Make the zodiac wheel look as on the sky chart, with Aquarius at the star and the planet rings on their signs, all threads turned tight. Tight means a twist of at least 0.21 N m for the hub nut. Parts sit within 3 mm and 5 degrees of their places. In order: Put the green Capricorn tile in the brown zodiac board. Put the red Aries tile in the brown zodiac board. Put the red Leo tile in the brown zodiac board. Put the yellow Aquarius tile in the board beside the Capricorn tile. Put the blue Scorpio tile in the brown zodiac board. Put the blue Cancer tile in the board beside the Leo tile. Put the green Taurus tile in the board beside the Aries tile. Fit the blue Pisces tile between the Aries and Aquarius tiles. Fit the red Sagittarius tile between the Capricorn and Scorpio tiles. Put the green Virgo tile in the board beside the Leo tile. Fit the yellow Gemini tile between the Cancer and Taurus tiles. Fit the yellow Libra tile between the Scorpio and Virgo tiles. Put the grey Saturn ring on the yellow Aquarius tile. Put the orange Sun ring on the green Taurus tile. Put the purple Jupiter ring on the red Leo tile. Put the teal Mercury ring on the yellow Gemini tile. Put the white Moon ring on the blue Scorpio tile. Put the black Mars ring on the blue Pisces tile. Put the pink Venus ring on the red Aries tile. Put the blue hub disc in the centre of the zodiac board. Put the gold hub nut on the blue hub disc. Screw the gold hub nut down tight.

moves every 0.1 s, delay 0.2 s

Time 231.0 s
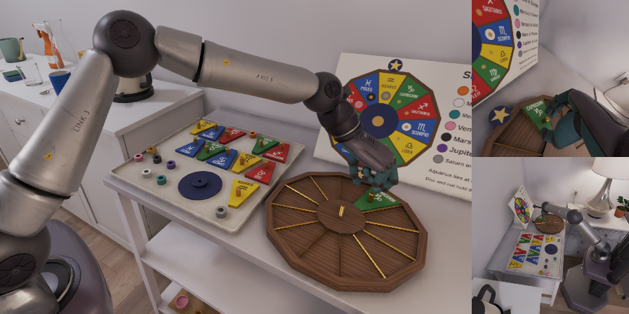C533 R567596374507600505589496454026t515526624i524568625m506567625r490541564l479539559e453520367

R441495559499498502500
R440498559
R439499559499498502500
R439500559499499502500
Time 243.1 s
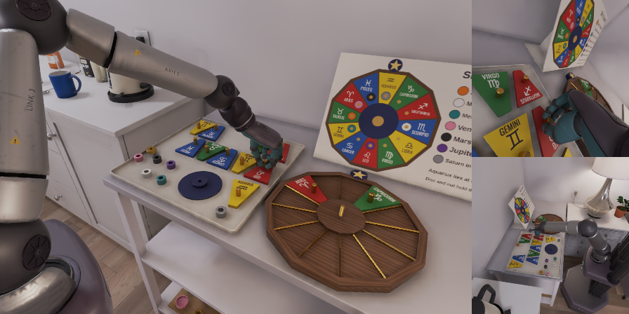C533 R517608407499600500600501498003t515535624i524555626m506552626r490541561l479540555e420513371

R500499499
R500493499
R500486498
R502473493
R505463485499500500500
R512458468498500501500
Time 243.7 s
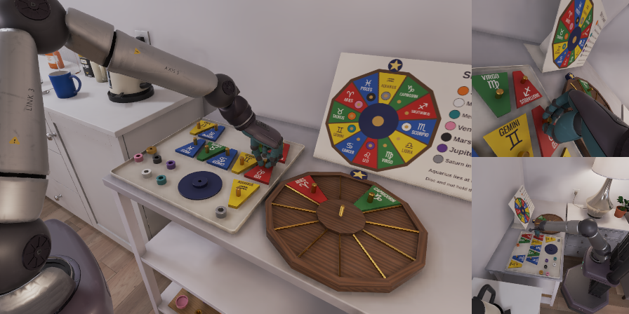C533 R517606407499600500600501498003t515536625i524555626m506553625r490541561l479540555e419512371

R518461451497500501500
R524470437497501502500
R526480429496500502500
R528489425496500502500
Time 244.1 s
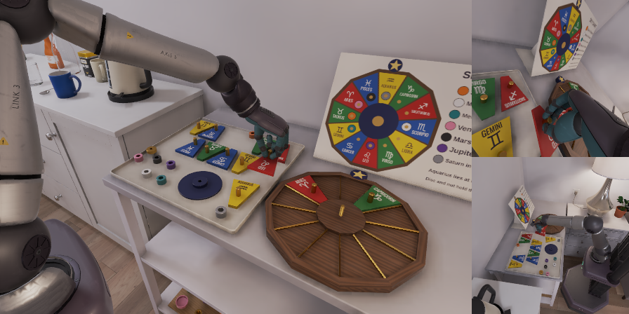C533 R520594400499600499600501498003t515536625i524555626m506553625r490541561l479540555e420507363

R528495424496500502500
R528498423496500502500
R528500423496500502500t501506498
R528504424496500502500
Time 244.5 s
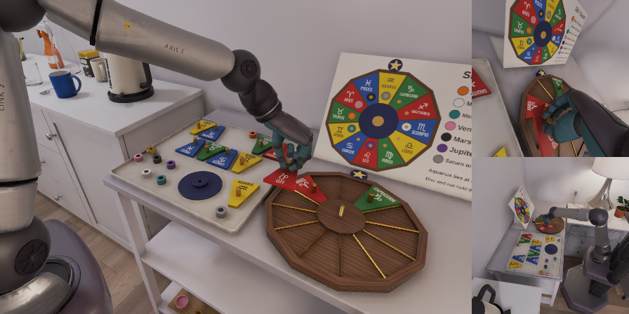C533 R528590377496600494600504497003t515536625i524555626m506553625r490541561l479540555e425501353

R527509426496500502500
R522518438496500502500i499495498
R517525453r500500499l500500499
R509526472t501507498i498494498m500498499
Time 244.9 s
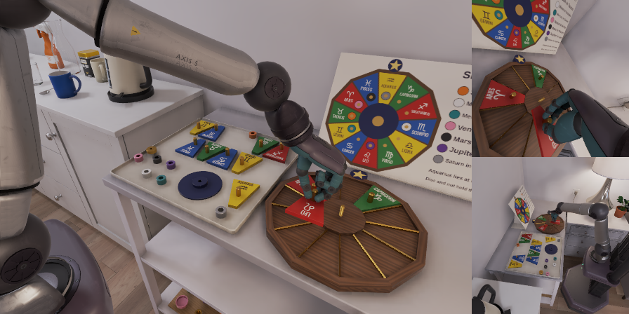C533 R538591349493599490600506497003t515536624i524555626m506553625r490541561l479540555e436500345

R504522485499501500500t501506499i498495499
R501514494t501505499
hold
hold
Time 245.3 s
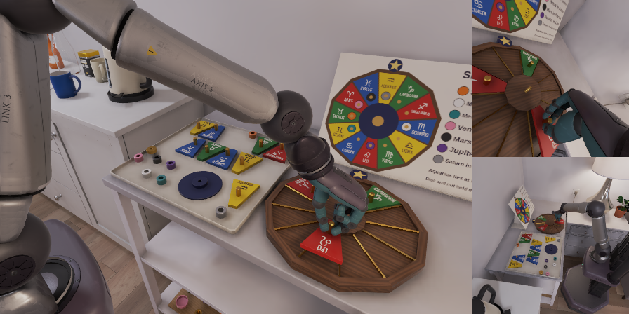C533 R541599340492599488600507497003t515535625i524555626m506553625r490541560l478540554e441502345

Rm500499500
hold
hold
R499502499502500499500
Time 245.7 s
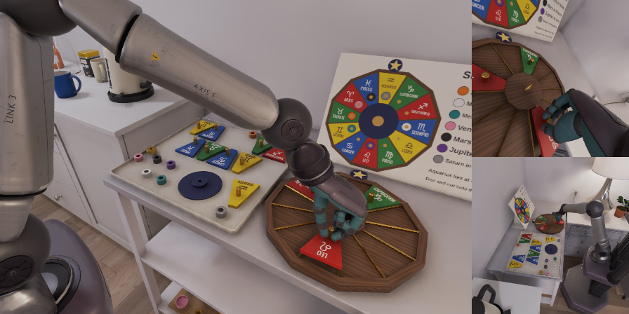C533 R541600340492599487600507496003t515535625i524555626m506553626r490541560l478540554e442502345

R498505500503500497500
R498507500
R499507501
R500506501502500499500
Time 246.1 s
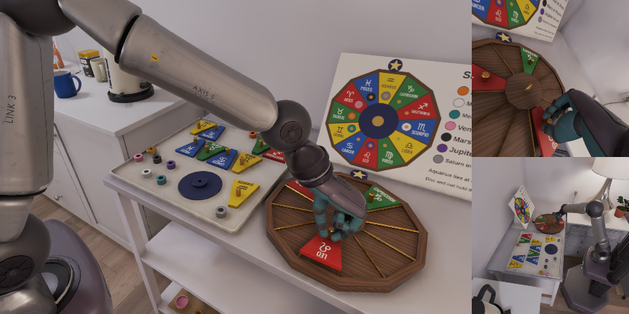C533 R541601340494599489600506496003t515535625i524555626m506553626r490541560l478540554e442502344

R500505501502500499500
R500504500504500498500
R499503499506500496500
R499503498507500496500
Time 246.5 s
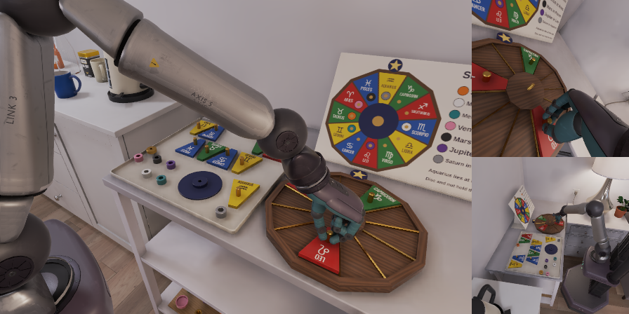C533 R541603340495599491600505496003t515535625i524555626m506553626r490541560l478540554e442502344

R498502498506500496500t502507498
Rt502508497m500499499
hold
R498501500501500499500t502507498m500498499
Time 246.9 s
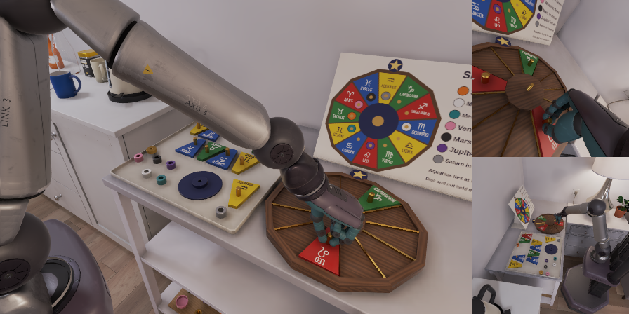C533 R541604340499600497600501496003t515535625i524554626m506552626r490541560l478540554e443501340

Rr500501499
R499500500
hold
R499501500t501503499i499497499m500499500
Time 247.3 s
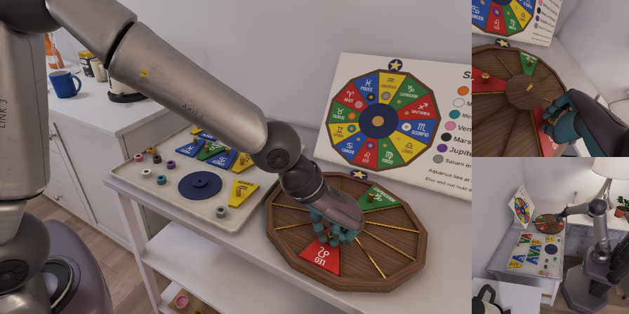C533 R541604340501600499600499496003t515536624i524555626m506553625r490541560l478540554e442500339

Rt500500499i500499500m500500499r500499500
R499500500t500498500i500502500m500502500
R499497500t500496500i500504500m500505500
R499493500t500490500i501513499m500514500r500500502l500500501
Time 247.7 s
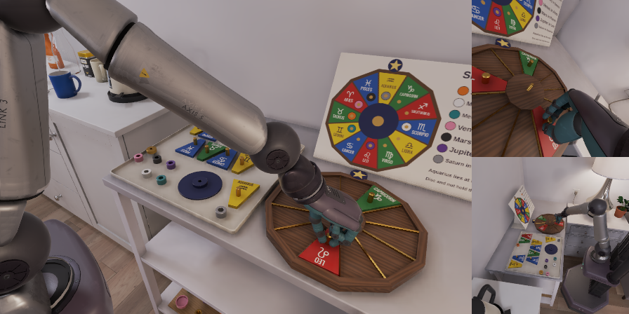C533 R541605340501600499600499496004t515535624i524556626m506553625r490541559l478540554e443500339

R499487499i499513499m500516500l500499502
R498483500t500496500i500508499m500511499r500500502l501498503
R496479503i499501500m500503500r500500502l501499503
R487478511i500499500m500498500
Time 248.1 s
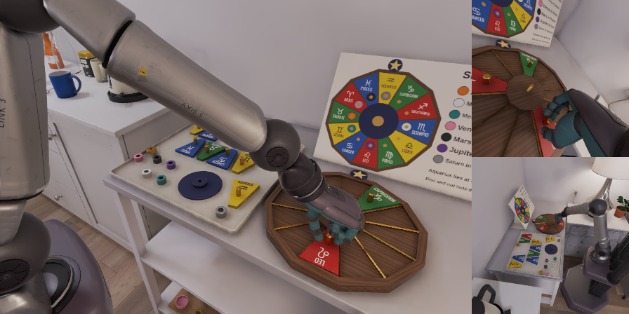C533 R541603340501600499600499497024t515527624i524566626m506565625r490541561l478540555e442500339

R475479521i500499500r500500502
R462483532r499500502l500500501
R452488542501500501500l500500501
R445492548r500500502l500500501
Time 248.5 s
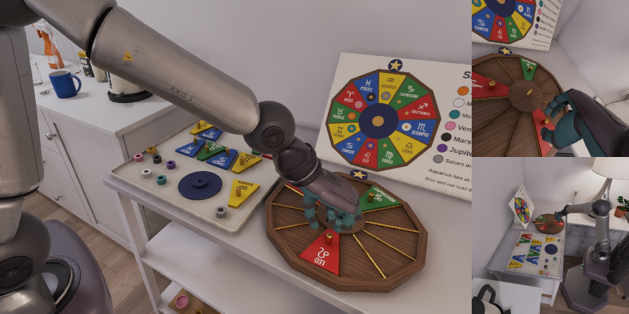C533 R538597343501600499600499496026t515527624i523567625m506568625r491541563l479539558e435498339

R441496551e451496503
R439498552501499500500e452498503
R438501553r500499501
R443503550
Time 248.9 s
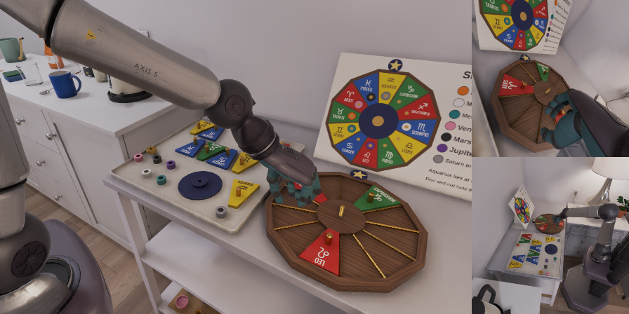C533 R522594358500600500600500496025t515527624i524567625m506567625r490541565l479539559e420496340

R450506543
R462509532
R476511520
R487511511
